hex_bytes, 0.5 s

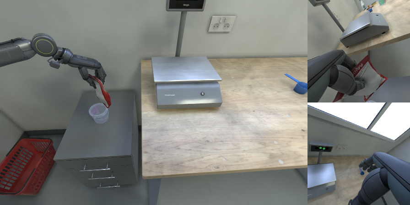R 201 -205 372, 0 100 0, 66 0 75, 114, tips 18 -13 147, 25 124 148, 5 125 149, -15 125 145, -33 123 122. L -267 424 540, 10 99 -2, -88 8 -47, 6, tips 18 -43 149, 25 -68 149, 4 -67 149, -15 -61 145, -32 -63 130. Camera 756, 1 71 70, 100 -2 0

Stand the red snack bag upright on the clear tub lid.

8008008008008008000008008008008008008008008008008008008008008008004FD9C1B08790746660FFF800800800800800800800800800800800800800800800
